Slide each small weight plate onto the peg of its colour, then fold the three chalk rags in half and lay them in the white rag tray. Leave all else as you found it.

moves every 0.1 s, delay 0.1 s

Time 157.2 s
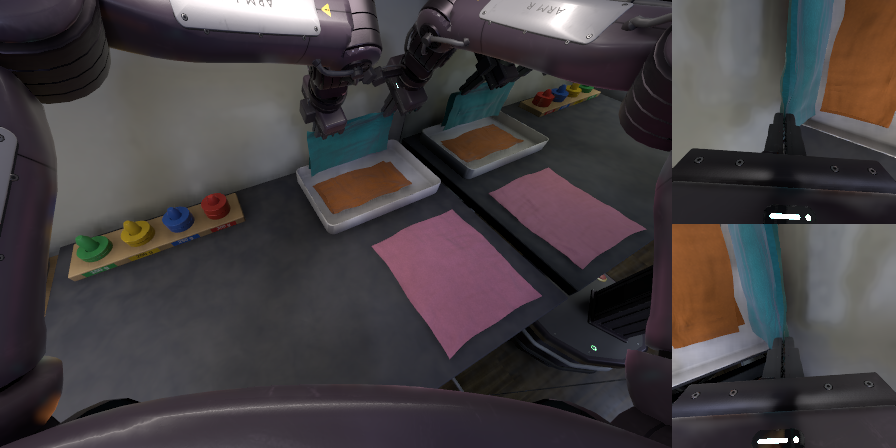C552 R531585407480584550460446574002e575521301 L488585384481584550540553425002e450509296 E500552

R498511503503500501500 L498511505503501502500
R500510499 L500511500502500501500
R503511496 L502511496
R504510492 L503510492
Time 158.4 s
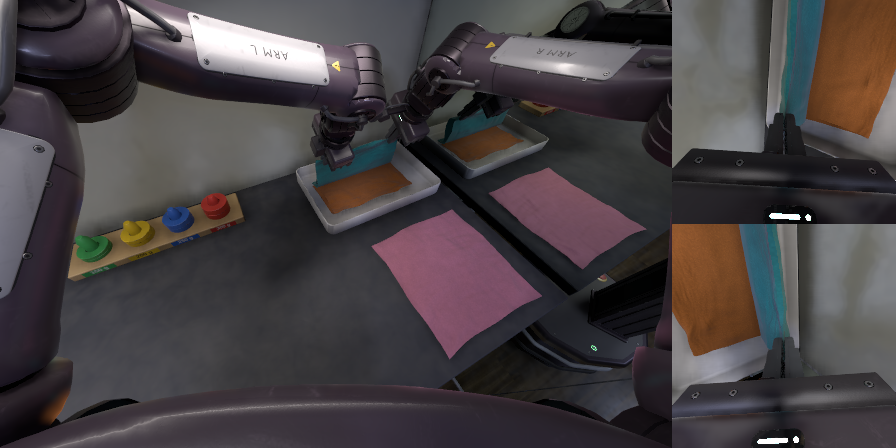C552 R536600400482585549460448575002e584526300 L493600377482585549540552424002e451514300 E500552

R505511488497500498500 L505510488497500498500
R505511487497500498500 L505511488497500498500
R505511488497500499500 L504511488497500499500
R505510488497500499500 L505511488497500499500
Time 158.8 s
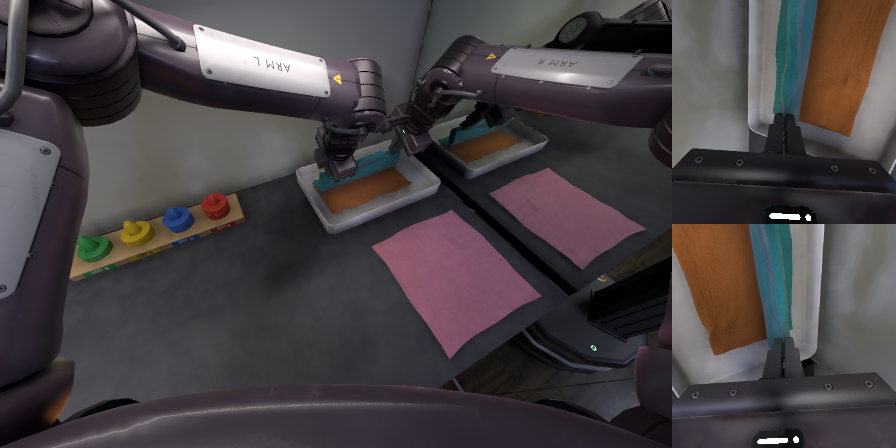C552 R539606395484588545458453578002e586527299 L495606372484588545541547422002e451515300 E500552

R505511488497500498500 L505511488497500498500
R505511488497501498500e498500501 L505511488497500498500
R505511488497500498500 L504511488497500498500
R505510488497500498500 L505511488497500498500
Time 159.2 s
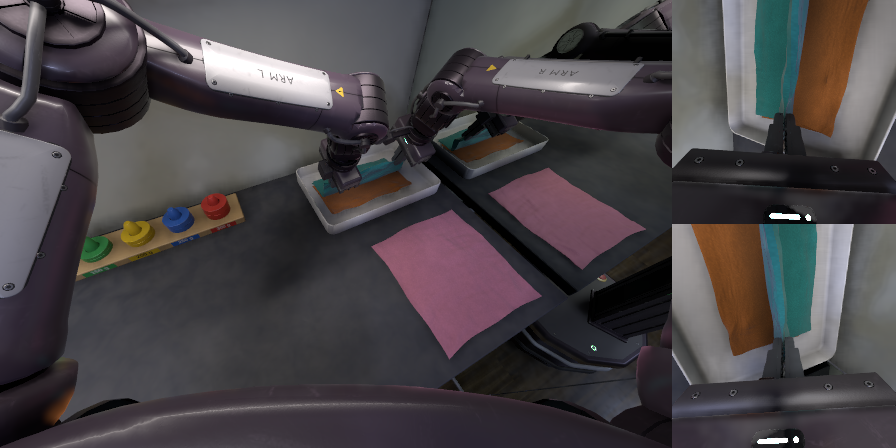C552 R541611390486590541458457580002e588527299 L498611367486590541543542420002e450518301 E500552

R505510488497500498500 L505511488497500498500
R505511488497500498500e502509502 L505511488497500498500
R505511488497500499500e504512502 L504510488497500498500
R504509489497500499500e502509502 L504509490497501499500
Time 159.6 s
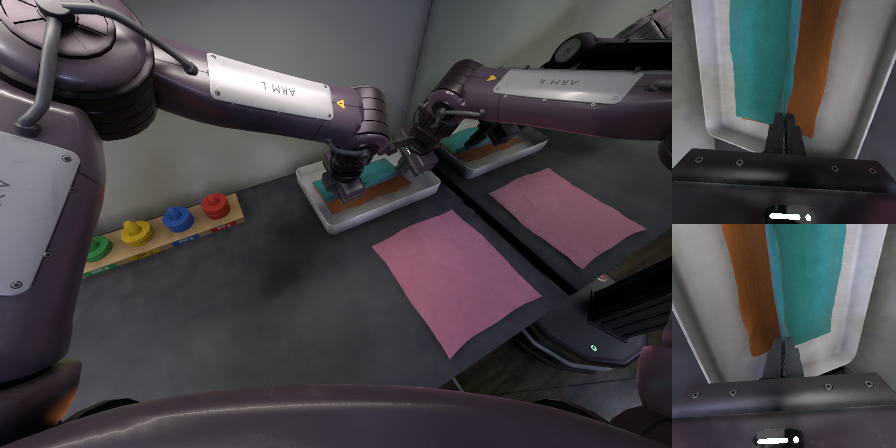C552 R544616385489592537456462582002e590528298 L501616362489592536544538418002e450520303 E500552

R503506491497500499500 L503507491498501499500
R502505493 L502505493499500499500
R501504495499500499500 L501503495499500499500
L500502497
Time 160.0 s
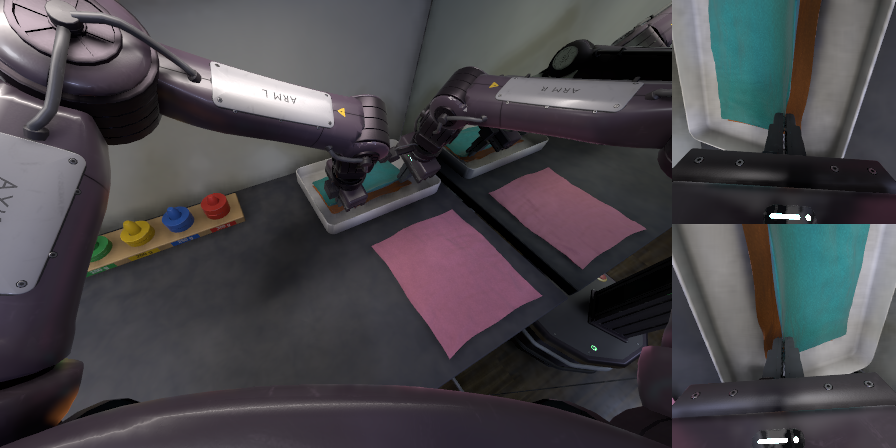C552 R546619382489594533456465583002e592531298 L502619359490594534544535417002e450521303 E500552

hold
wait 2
R500498498500500500511 L499498499500499500511
R500498499500500500524 L499498499500499500524
R499497499 L499497498
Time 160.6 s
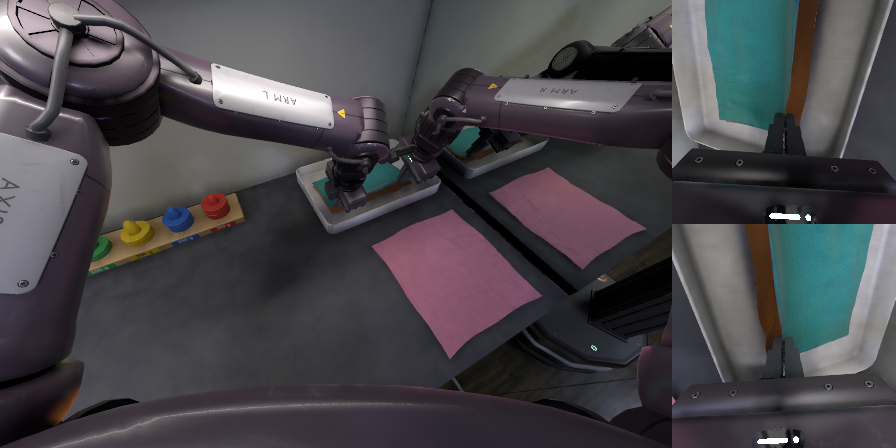C552 R546620382490594533456466583002e591531298 L502620359490594533544534417002e450522303 E500552

R499497499
R499497499 L499498499
L499498499
hold
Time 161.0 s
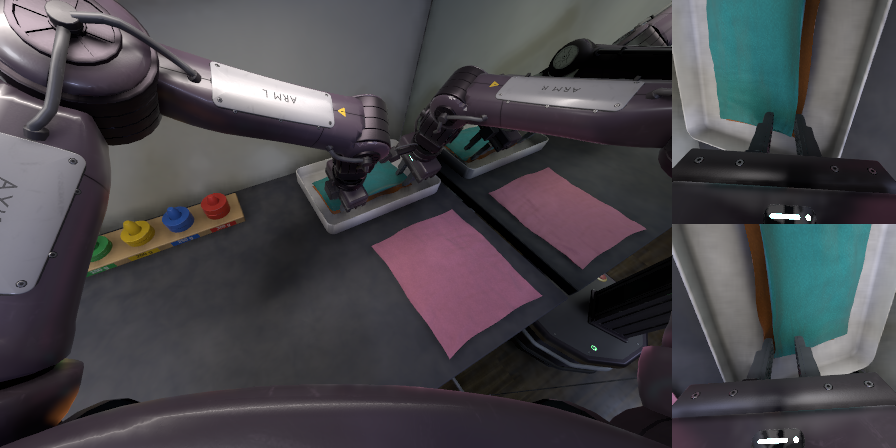C552 R546619382490594533456466583026e591530298 L502619359490594533544534417026e450521303 E500552

hold
R499494497500501499500 L500494498500501499500
R500488496499501498500 L500488497499501498500
R500482495499500497500 L500482496498501497500e495491496
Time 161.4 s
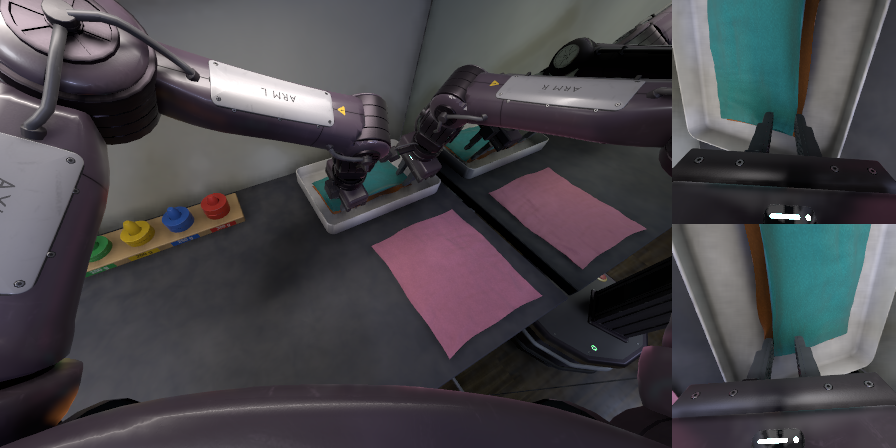C552 R546618381491594533456466583026e591530298 L502618358491594533544534417026e449521303 E500552

R501478494498500496500 L501479495498501497500
R501476493497501496500 L501477494498501496500
R501478493497501495505 L502479493497501495505
R502484493496501494500 L502484493496500495500
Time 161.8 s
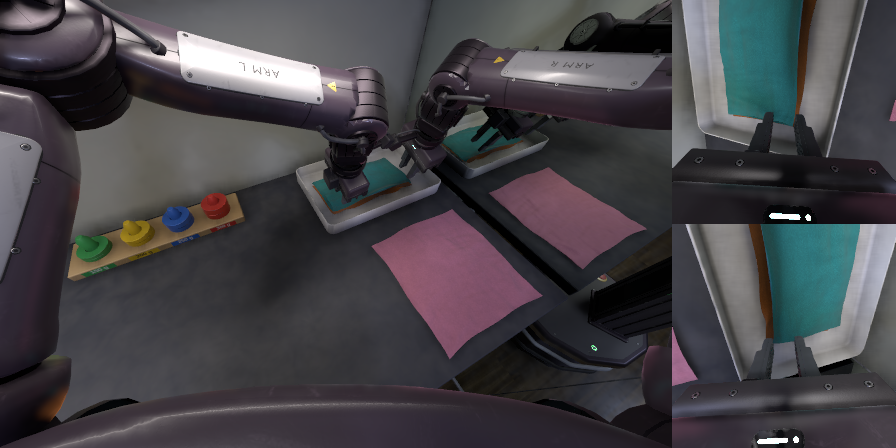C552 R546609379495595530455471585026e589525297 L503609357496595531544529415026e445516301 E500552

R503489492495501494510 L503490493494500494510
R503494492494501494500 L504494493494501493500
R503497492494501493514 L504497492494501493514
R503498491494500493500 L505499492493501493500
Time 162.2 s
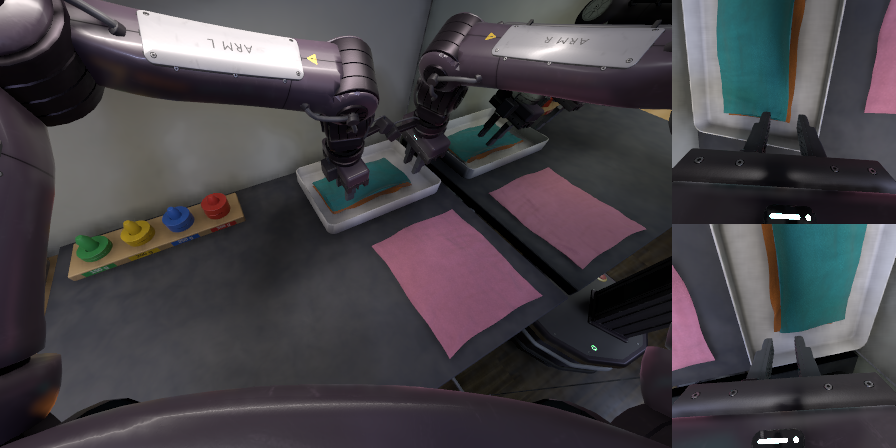C552 R548604377504597523454481587026e584521298 L505604354505597523546518413036e440515301 E500552

R503498491493500493517 L505499492493500494503
R503499492494501494500 L504498493495500495500
R502499493496500495500 L503498494496500495500
R502499494497500496500 L502499495496500496500
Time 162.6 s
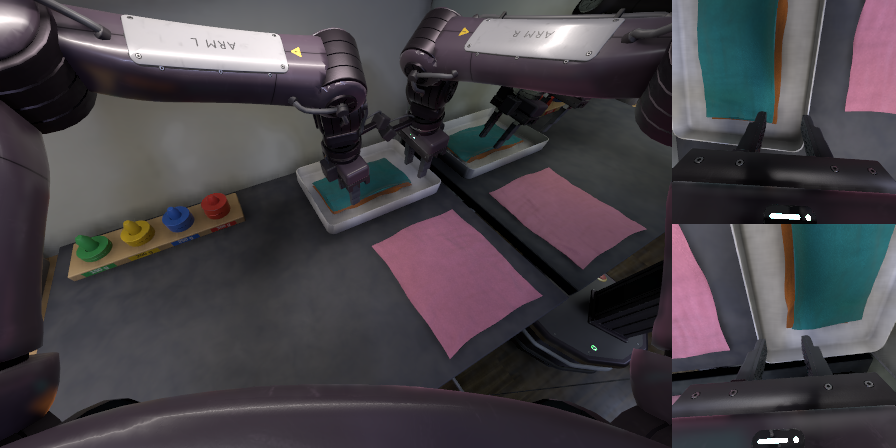C552 R550604373514598514454494588043e576520300 L508604351514598514546506412043e436517301 E500552

R501498495497500497500 L501499496497500497500
hold
R500499499500500500503 L500499499500501500503
hold
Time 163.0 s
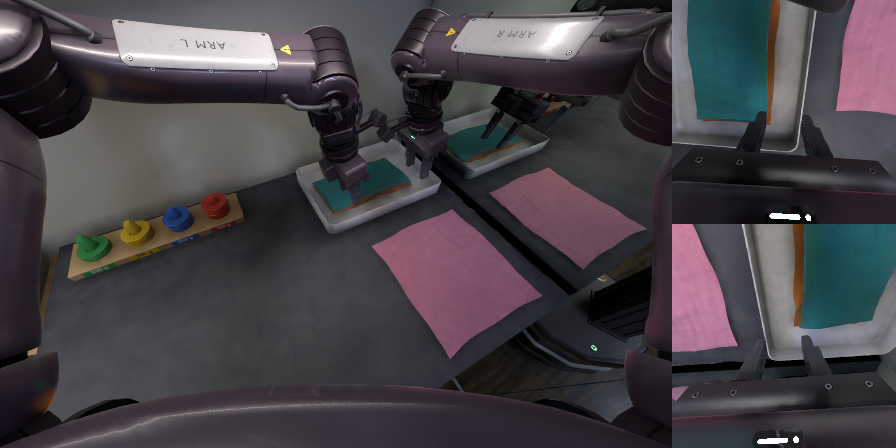C552 R550603372519598510453500588043e573520301 L508603350519598510547500412043e434519302 E500552

hold
hold
L499500499
hold
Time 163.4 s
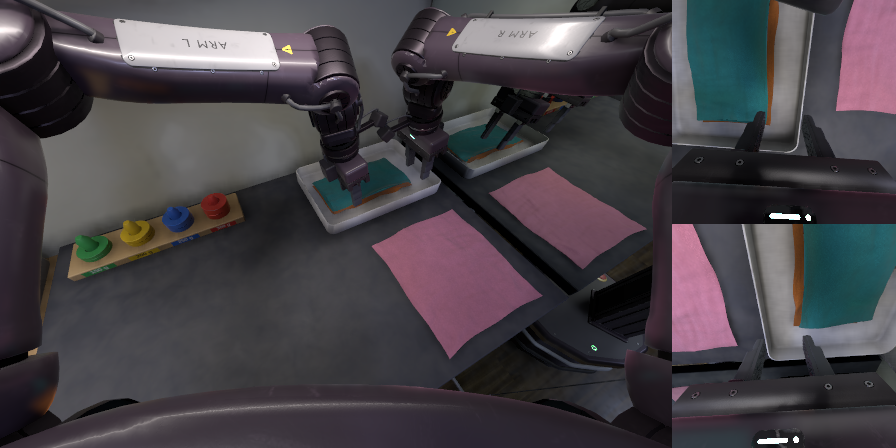C552 R550603372518598510453500588046e573520301 L508604350518598510546500411046e434519302 E500552

hold
hold
B497499500
B488494500
B476488500
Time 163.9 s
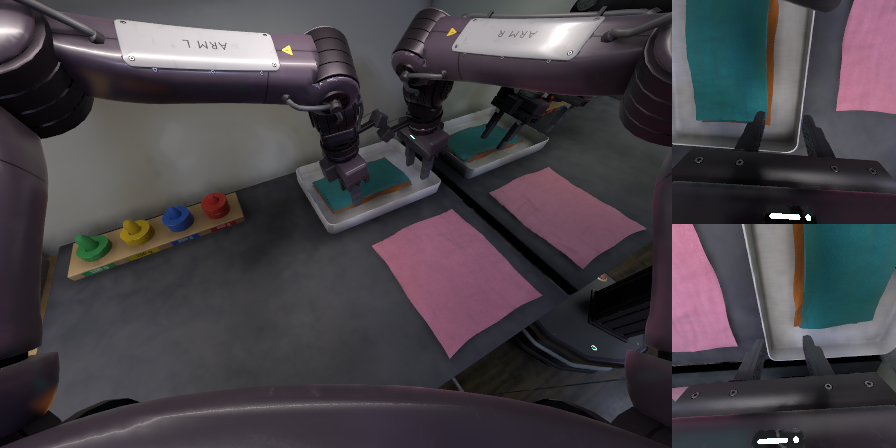C552 R551604372518598510453500588046e573520301 L509604350518598509546500411046e435519301 E500552

B465482499
B456477499
B450473499
B447472499
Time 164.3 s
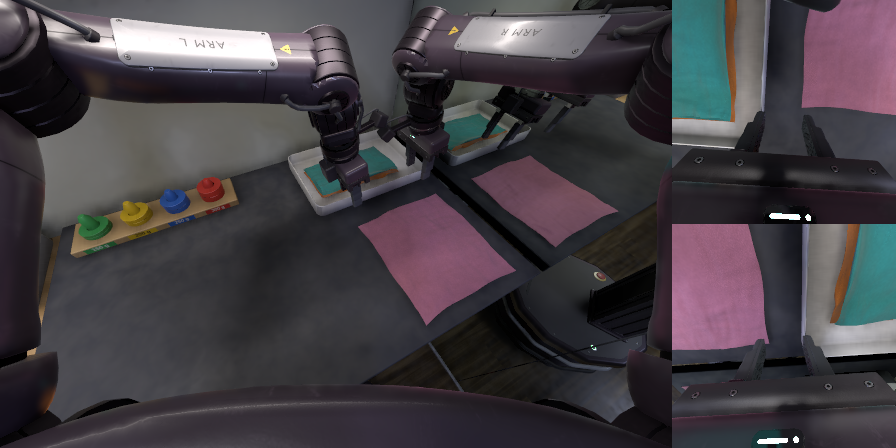C552 R551603371518598510453500588046e572519303 L509603349518598510546500411046e433518304 E500552

B448473499
R499501500 B451474499
B456477499
B464482499
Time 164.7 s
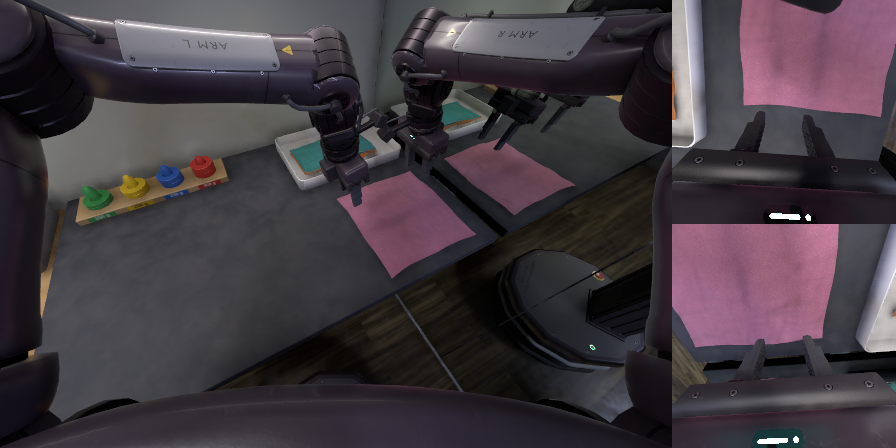C552 R550603372518598510453500588046e572520304 L508604350518598510546500411046e433519305 E500552

B475487499
B487493500
hold
hold
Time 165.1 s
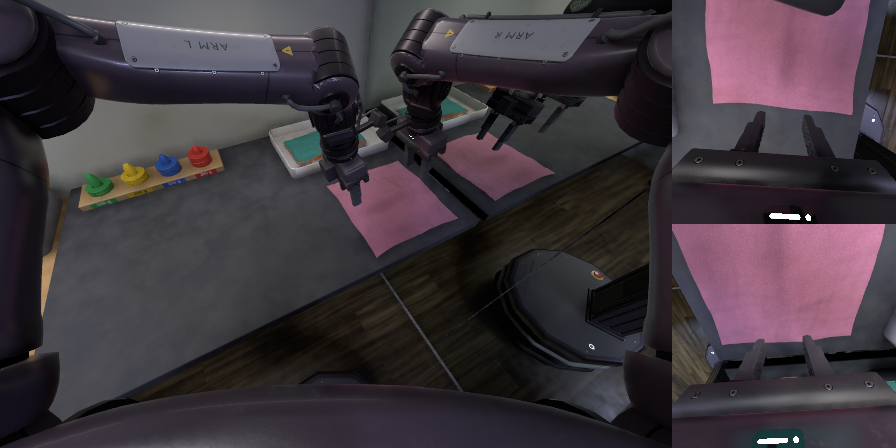C552 R550603373518598510453499588046e572520303 L508604351518598510546501411046e434519303 E500552

hold
hold
hold
hold
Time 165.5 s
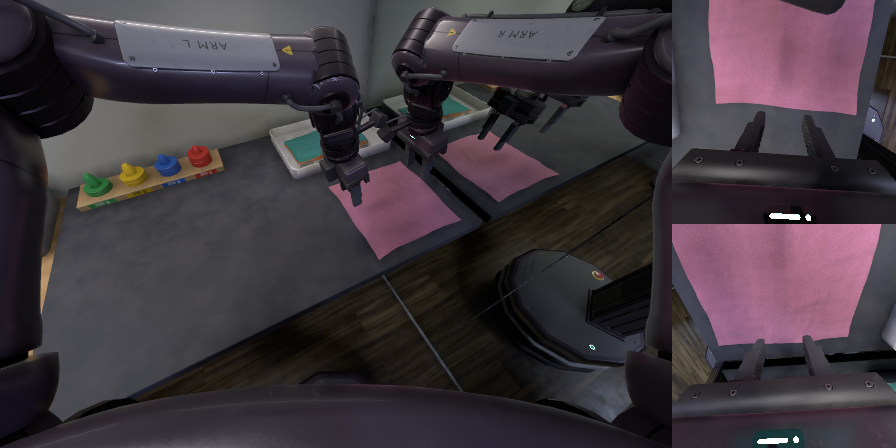C552 R550604372518598510453500588046e573520301 L508604350518598510546500411046e435519301 E500552

hold
hold
hold
hold
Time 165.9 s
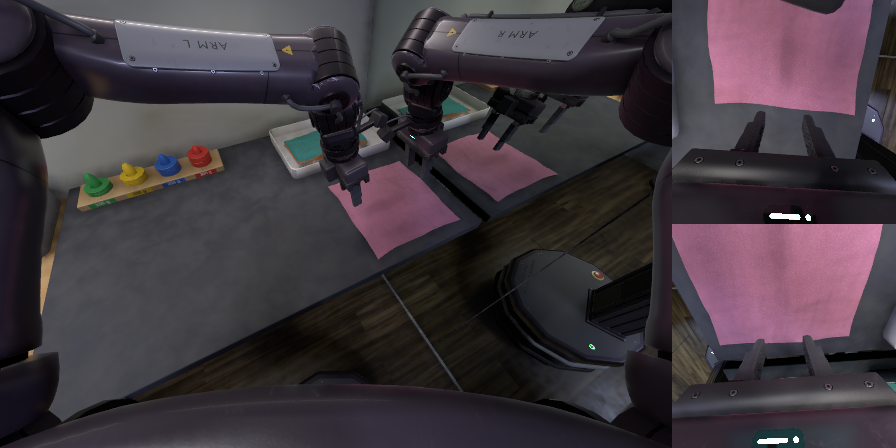C552 R550604372518598510453500588046e573520301 L508604350518598510546500411046e434519302 E500552

R501502499 L501502499
R503505500 L503505500
R505510501 L504510501
R506513502 L506513502
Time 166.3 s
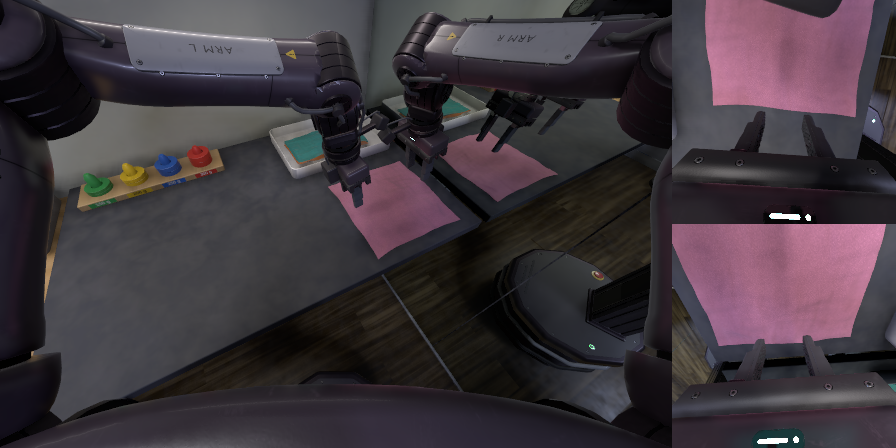C552 R551605373518598510453500588046e573521302 L509605351518598510546500411046e435519302 E500552

R507514501 L507515502
R507514501 L507514502
R507514502 L506514502
R507515502500501500500 L506514502
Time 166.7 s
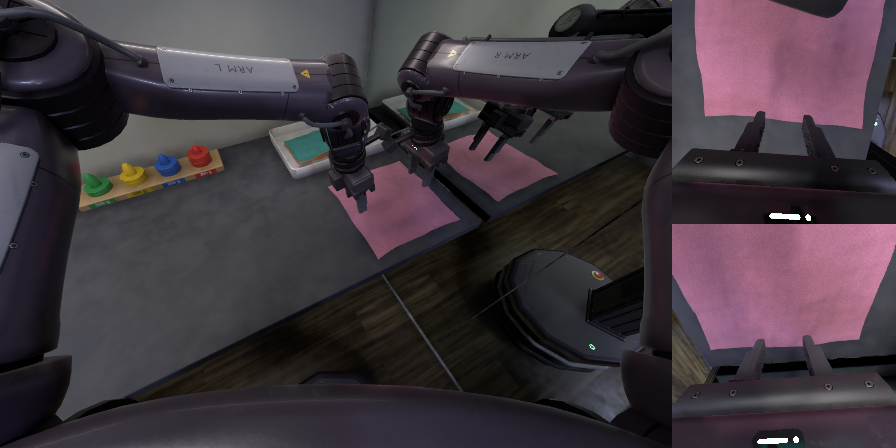C552 R554612374518598510453500588046e575524302 L512612352518598509546500411046e439523304 E500552

R506515501 L506515502
R504515501 L505515502
R502513500 L502514500
R501511499 L500511499
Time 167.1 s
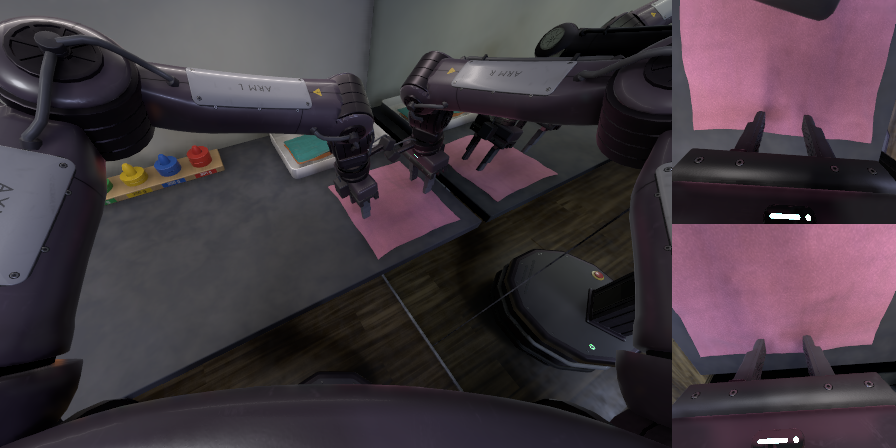C552 R557619375518598509454500589046e575528304 L515619353518598509546500411046e442528306 E500552

R500508498 L499508499
R499505498 L499505499
R499502499 L499502499
hold
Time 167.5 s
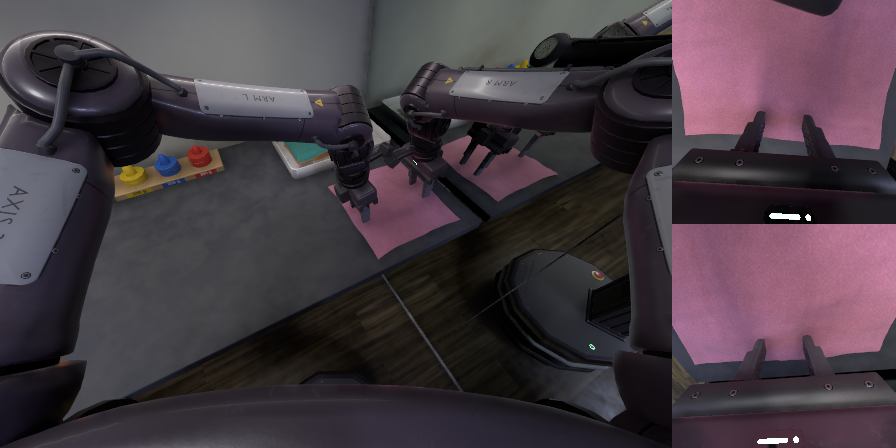C552 R557623375518598510454500589046e576530304 L515623353518598510546500411046e443530307 E500552

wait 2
R500500498 L499500499
R500501499 L500501499
R500502499 L500501499
R500502499 L500501499
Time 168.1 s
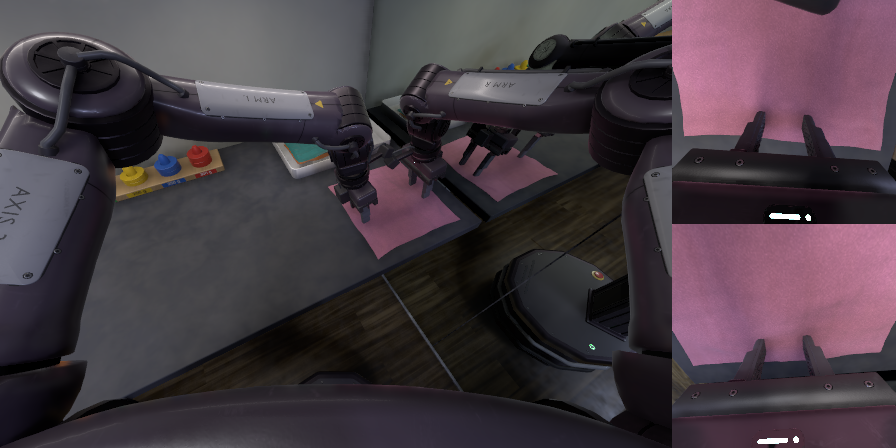C552 R557623375518598510454500589046e576530305 L515623353518598510546500411046e443530307 E500552

R500502499 L499502499
R500503499500500500497 L500503499
L500503499500500500497
hold
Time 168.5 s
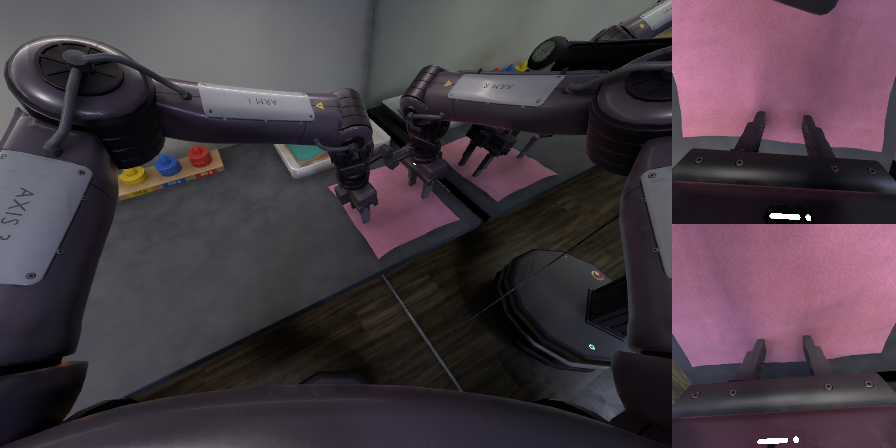C552 R557624376518598510454500589046e576531305 L516624354518598510546500411046e443531308 E500552

R500503499500500500504 L500503499500500500493
hold
hold
hold
